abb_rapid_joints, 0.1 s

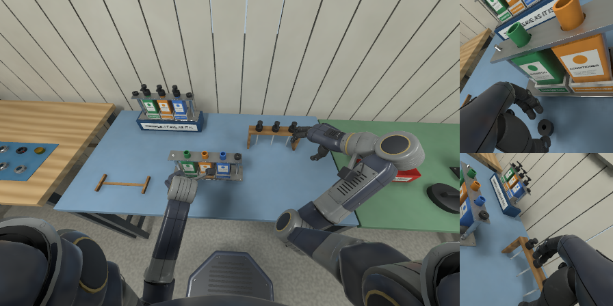R joints -10 32 44 115 33 -113 -61, 471 -227 228, 33 10 -94, 67 68 31, 70, tips 15 4 124, 24 89 125, 6 90 126, -10 40 66, -21 39 60. L joints 37 -12 -47 115 -35 -79 44, 393 200 35, 0 0 -100, -79 -61 0, 34, tips 15 -22 125, 24 -72 126, 6 -71 125, -10 -40 66, -21 -39 59. Torso joints 609. Base. Camera 107 4 662, 60 3 -80, 5 -100 0
T_ROB_R: MoveAbsJ [-9.5,31.5,43.5,115.2,33.0,-112.5,-60.9], vmax, fine, tool0;
T_ROB_R: g_MoveTo 69.9;
T_ROB_R: Set_thumb [14.6,4.3,124.4];
T_ROB_R: Set_index [23.6,88.9,125.5];
T_ROB_R: Set_middle [6.3,89.5,125.7];
T_ROB_R: Set_ring [-9.8,40.2,66.0];
T_ROB_R: Set_little [-21.4,39.1,59.6];
T_ROB_L: MoveAbsJ [36.7,-11.9,-47.5,114.7,-34.8,-79.2,43.8], vmax, fine, tool0;
T_ROB_L: g_MoveTo 34.3;
T_ROB_L: Set_thumb [15.2,-22.0,124.6];
T_ROB_L: Set_index [23.7,-72.0,125.9];
T_ROB_L: Set_middle [6.0,-70.5,125.5];
T_ROB_L: Set_ring [-10.3,-39.8,66.1];
T_ROB_L: Set_little [-21.0,-39.4,59.4];
Set_torso [609.0];
Set_base [0.0,0.0,0.0];

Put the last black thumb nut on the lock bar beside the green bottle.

T_ROB_R: g_MoveTo 70.3;
T_ROB_R: Set_thumb [13.9,3.8,124.6];
T_ROB_R: Set_index [23.4,88.9,125.4];
T_ROB_R: Set_middle [5.7,89.3,125.6];
T_ROB_R: Set_ring [-9.9,40.1,65.9];
T_ROB_R: Set_little [-21.4,39.4,59.2];
T_ROB_L: MoveAbsJ [36.5,-13.6,-45.8,112.5,-35.5,-75.3,44.2], vmax, fine, tool0;
T_ROB_L: g_MoveTo 6.8;
T_ROB_L: Set_thumb [15.2,-32.0,124.6];
T_ROB_L: Set_index [23.7,-63.0,125.9];
T_ROB_L: Set_middle [6.0,-63.5,125.5];
T_ROB_L: Set_ring [-10.4,-39.7,66.0];
T_ROB_L: Set_little [-20.8,-39.4,59.0];
